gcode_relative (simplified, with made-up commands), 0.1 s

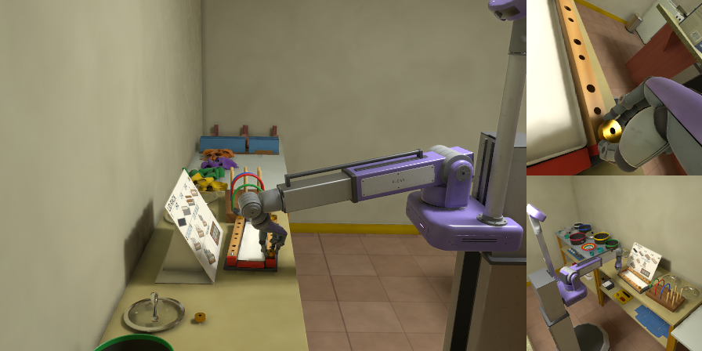R 643 50 904, 0 -1 -100, -75 -66 0, 24, tips 14 27 122, 24 64 123, 6 66 123, -8 29 64, -17 31 56. Base. Camera 713 1623 1659, -2 -96 -29, -100 2 2

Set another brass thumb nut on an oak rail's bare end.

G91 G1 X0.4 Y0.4 Z0.0 A0.2 B0.0 C9.9 S24.5
M100 (thumb) 0.0 -3.1 0.5
M100 (index) 0.0 1.0 0.0
M100 (middle) 0.0 1.5 0.5
M100 (little) -1.6 0.0 -0.8
